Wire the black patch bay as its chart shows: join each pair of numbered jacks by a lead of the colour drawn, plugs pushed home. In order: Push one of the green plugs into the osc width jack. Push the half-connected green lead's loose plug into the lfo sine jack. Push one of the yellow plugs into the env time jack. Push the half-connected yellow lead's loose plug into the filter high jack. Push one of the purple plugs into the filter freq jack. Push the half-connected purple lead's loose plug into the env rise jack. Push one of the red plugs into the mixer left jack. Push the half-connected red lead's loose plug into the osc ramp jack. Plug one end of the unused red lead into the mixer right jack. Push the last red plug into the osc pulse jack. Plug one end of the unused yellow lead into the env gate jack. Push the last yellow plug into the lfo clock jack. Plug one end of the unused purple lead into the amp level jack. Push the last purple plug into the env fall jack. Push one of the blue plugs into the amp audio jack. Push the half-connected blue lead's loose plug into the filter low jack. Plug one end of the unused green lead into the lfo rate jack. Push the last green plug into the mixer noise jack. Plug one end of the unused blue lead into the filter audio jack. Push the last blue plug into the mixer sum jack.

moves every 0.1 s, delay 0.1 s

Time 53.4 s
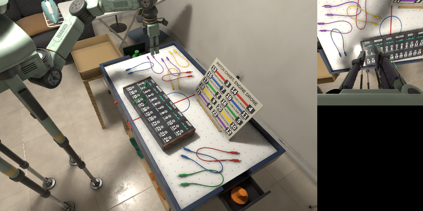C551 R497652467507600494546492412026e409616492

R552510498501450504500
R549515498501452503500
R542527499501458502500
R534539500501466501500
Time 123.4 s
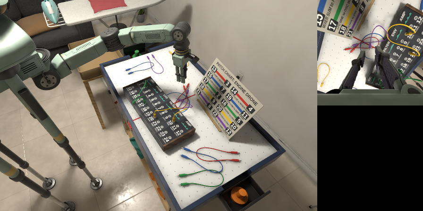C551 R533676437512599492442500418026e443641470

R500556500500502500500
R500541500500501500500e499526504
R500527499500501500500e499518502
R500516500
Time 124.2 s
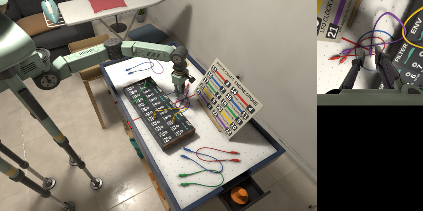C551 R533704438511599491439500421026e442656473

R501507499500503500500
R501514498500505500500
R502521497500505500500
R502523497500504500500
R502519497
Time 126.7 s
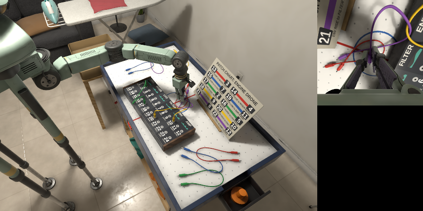C551 R534708436511599491434500425010e443658472

R499451496499497498500
R498448495499495497500
R499446494499494496500
R498445492498493495500
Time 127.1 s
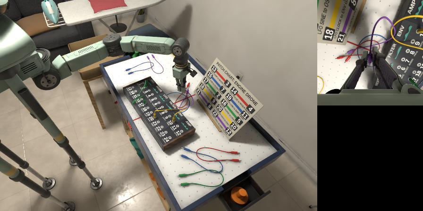C551 R534688435514599490437501423010e442648472

R498442491497492494500e497477499
R498443492497492494500
R498444492497492495500
R498443491497492495500
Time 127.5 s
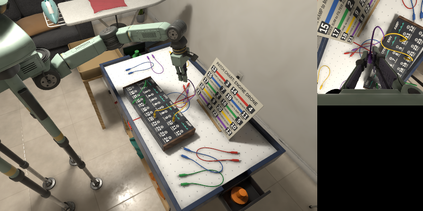C551 R533665432523597489446503416010e441637471

R498443491497492494500
R498443492497492494500
R498444491497492494500
R498443491497492494500
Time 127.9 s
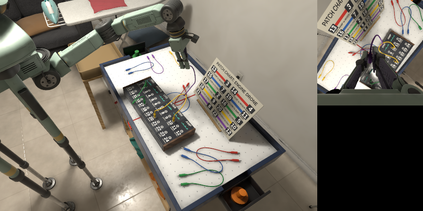C551 R532641428531594488456504410010e439625468

R497443492496492494500
R497445492496493495500
R498454493497494495500
R499463494497495496500
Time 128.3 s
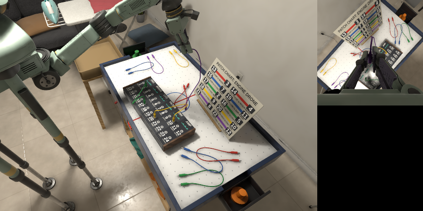C551 R531617425540591487467502406010e437613461

R500472496498496497500
R500482498499497498500
R500492499
hold
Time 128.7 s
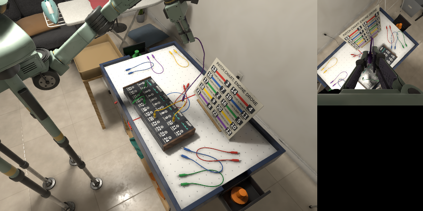C551 R531605423545589487472500404010e436607455

R500500500
hold
hold
hold
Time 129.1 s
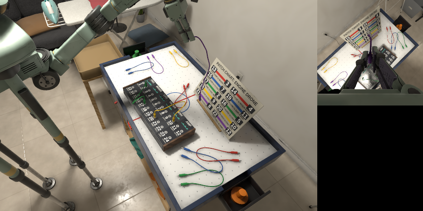C551 R531605423545588488473500404010e436606455

hold
hold
hold
hold
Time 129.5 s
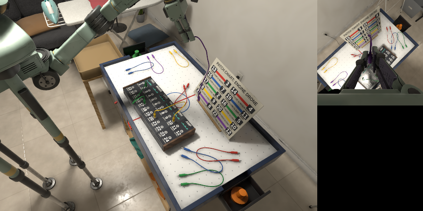C551 R530605423545588488473500404010e436606455

hold
hold
hold
hold
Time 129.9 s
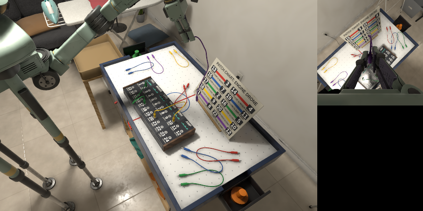C551 R530605423545588488473500404010e436606455

hold
hold
hold
hold
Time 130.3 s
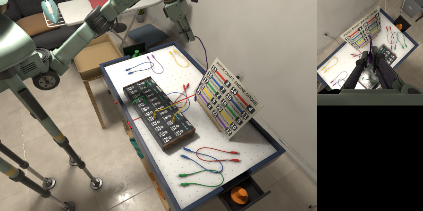C551 R530605423545588488473500404010e436606455

hold
hold
hold
hold
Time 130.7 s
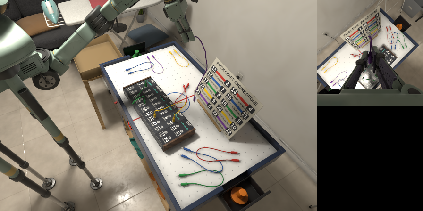C551 R530605423545588488473500404010e436606455

hold
hold
hold
hold
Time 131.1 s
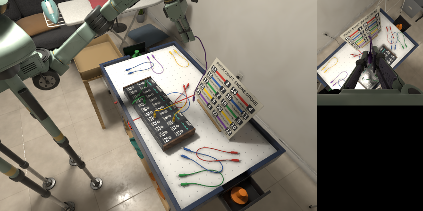C551 R530605423545588488473500404010e436606455

hold
hold
R499500502
R494500511502495501500
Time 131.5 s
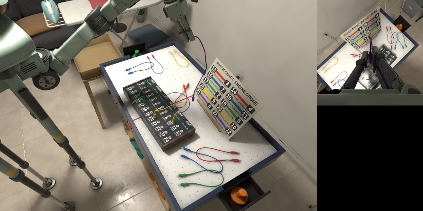C551 R530605423545588488473500404010e436606455

R489500523505490502500e494498509
R484502533507486503500
R482508538507484503500
R481519540505483503500
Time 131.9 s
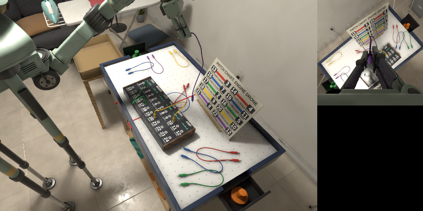C551 R527605429544589495481504402010e434606459

R482529539503484502500
R484538536500484501500
R485543532497485500500
R487542526495488499500
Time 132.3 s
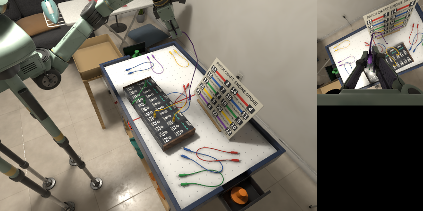C551 R520614445541590512505511401010e426610473

R489538521495490499500
R492526515497493499500e491518519
R495515511498495500500
R497504506
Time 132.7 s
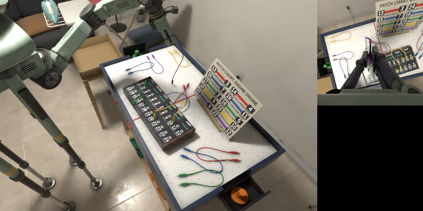C551 R514631456541590513523504403010e419619486

R498498504
R499494503
R499494503
R499494502
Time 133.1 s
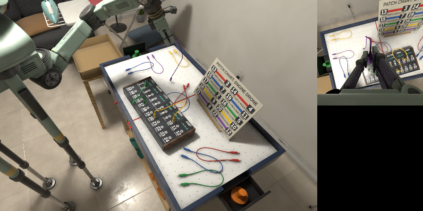C551 R513631458540591513525503403010e419620487

R499495502
R499494502
R499495503
R499494503
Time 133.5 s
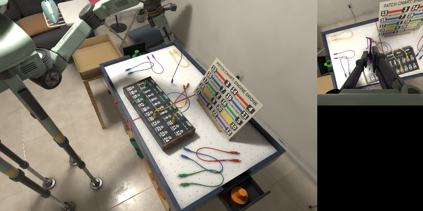C551 R513629459540591513525503403010e418618486

R499495503
R498494503
R498495503
R499499502
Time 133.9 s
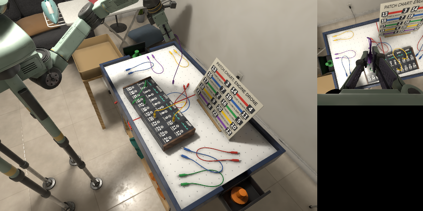C551 R512627460540591513525503403010e418617486

R499505501
R499515501
R500524499500499499500
R501534492
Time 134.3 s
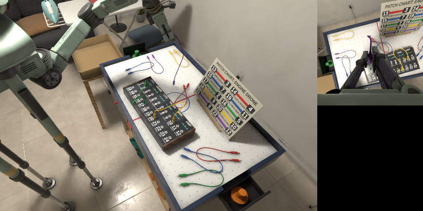C551 R512629461540591514525503403010e417618487

R501540484500499498500
R502543471500499495500
R503542459501499493500e508521503
R503539448502499492500
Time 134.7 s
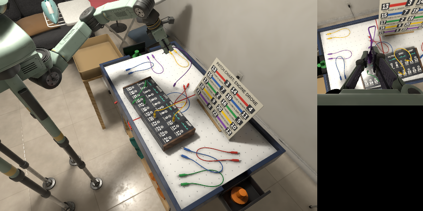C551 R512645455543589515527503404010e416626491

R504537441502499492500
R504536438502498491500
R504536439501498490500
R504540447502499489500
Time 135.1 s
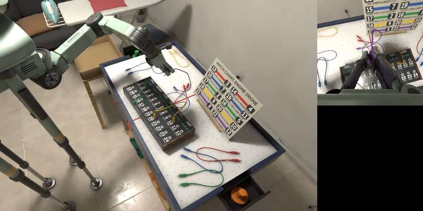C551 R514659435552583518529503404010e424631487

R504545456502499488500e524519482
R505549469502499488500
R505550479502499489500
R504544490502499491500
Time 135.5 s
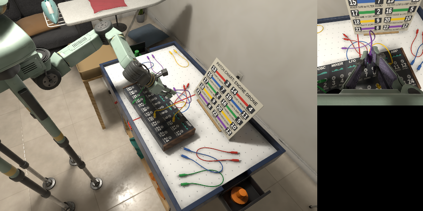C551 R516679412566572523532501405010e435637479

R503538496501500493500
R503525501
R501515501500500499500
R500506501
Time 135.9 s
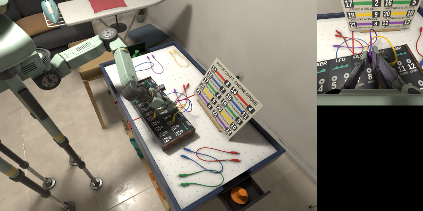C551 R518694410573564524532499405010e438646478

hold
hold
hold
R500503501
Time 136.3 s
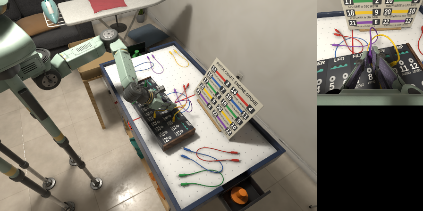C551 R518696410572564524532499405010e438646478

R498506502501500500500
R494505500
R490502498
R492503497
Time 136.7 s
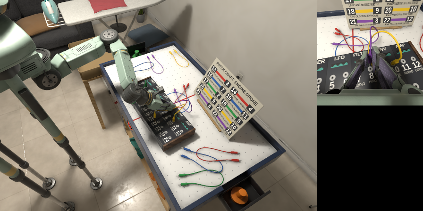C551 R516698410573564525532500405010e438647478

R496505498
R497506499
R496505499500500501500
R495504499498500506500
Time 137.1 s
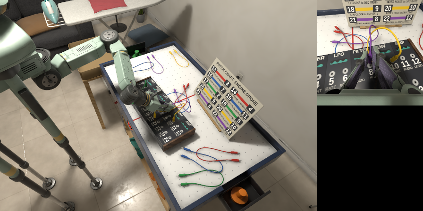C551 R514699409573564525532500405010e438648478

R495503499497500511500
R495503499496500514500
R494502499496500515504
R494502499495500516500
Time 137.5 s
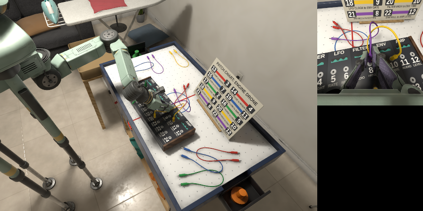C551 R514699409564573522533500406011e438648478

R494502499495500515500
R495501499495500515500
R495501499496501515500
R496501499496501515500
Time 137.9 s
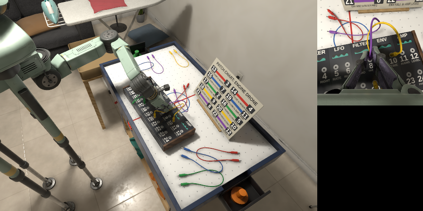C551 R513698409549586517533499406011e438648478

R496501499496500514500
R496501499497500509500
hold
hold
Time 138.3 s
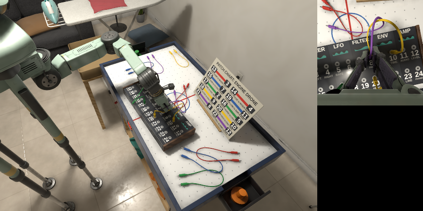C551 R512698409537592512533499406011e439648476

R498501499500500502500
hold
hold
hold
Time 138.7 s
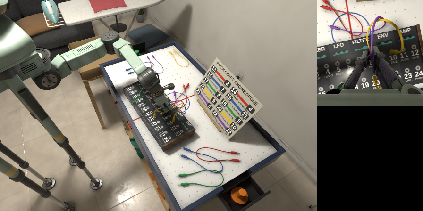C551 R512698409536592513533500406011e439648476

hold
hold
R498503499500500501490
R499505500
R499508500
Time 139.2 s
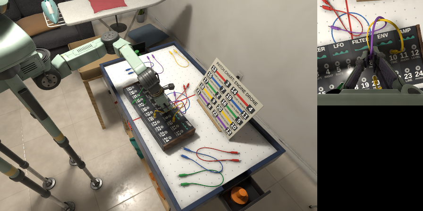C551 R512698409536592513533500406011e439648476

R499510500
R499510500
R499512500
R499514500
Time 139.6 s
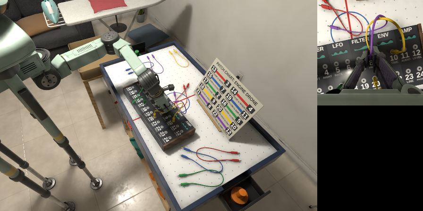C551 R512700409537592513533500406010e439649476

R499514500
R499513500
hold
hold
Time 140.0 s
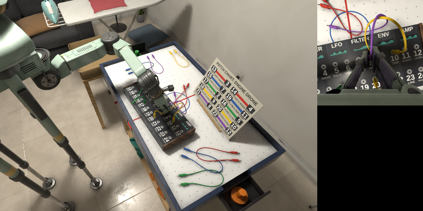C551 R512701409537592513533500406010e439650476

R499507500
R499501500500500502510
R499500500
hold
hold
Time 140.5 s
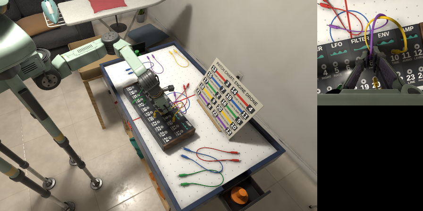C551 R512701409536592513533500406014e439649476

hold
hold
R499496499
R497491499
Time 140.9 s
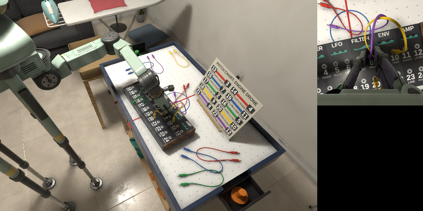C551 R512701409536592513533500406021e439649476

R495481498500501500500
R493472498500502501505
R494459498501504502500
R495449498502507503500
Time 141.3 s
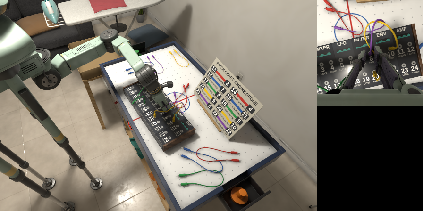C551 R510692408535593512531500405023e439645476

R498438499503510503500
R500437502504513504500
R505445510506519507500
R510457518508525509500
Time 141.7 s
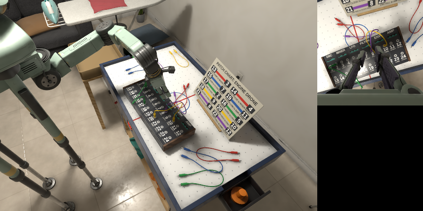C551 R509667408532594511515506401026e438633473

R515472530509533511500
R518485539510541513500
R521496545509545514500
R523500549508549514500
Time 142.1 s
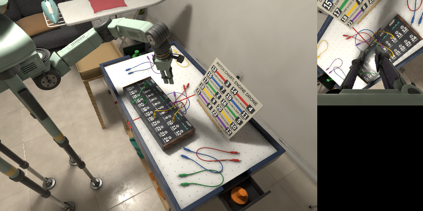C551 R515656422521597510464517408026e437627471

R522505547506548514500
R520510545505546513500
R516522536504540510500e506505494
R511535527502533508500e504511500
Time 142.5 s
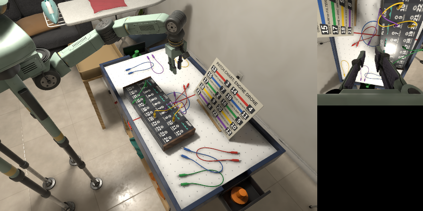C551 R524659441507600507413509451026e440628468

R507552516501525506500
R503564507501518504500
R501569501500513503500
R500565500500510502500
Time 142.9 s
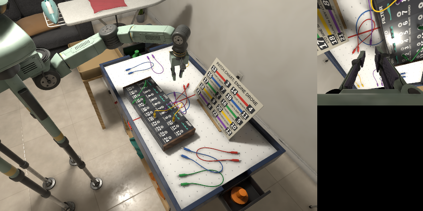C551 R526681446501600507401502483026e441636470

R500555500500507502500
R500542500500504501500
R499528499
R499516500
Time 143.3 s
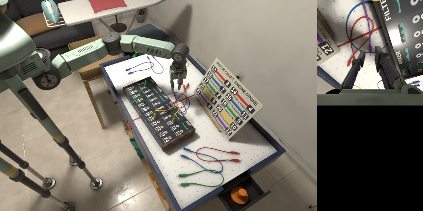C551 R526702446499600507400499492026e442647473

R500506500
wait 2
R500500500
R500501500
R500507500502500500500
